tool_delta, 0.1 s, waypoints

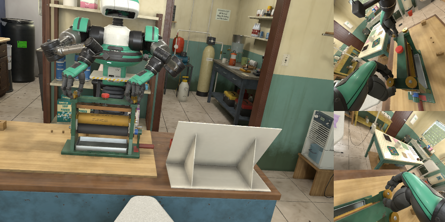R -346 350 1149, 0 100 -2, -60 -1 -80, 24, tips 14 26 124, 24 65 125, 6 66 125, -10 40 66, -21 39 60. L -96 351 1180, 0 100 0, 83 0 56, 24, tips 15 -27 124, 24 -66 126, 6 -66 126, -9 -40 66, -21 -39 59. Base. Camera 630, 4 31 95, 99 -12 0

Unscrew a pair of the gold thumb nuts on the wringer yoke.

R499500500500499529481t502519495i499492498m499493498r500500497l501500497 L501499499500500528483t500489497i499506498m500505497r500500497l500500498 B500500500
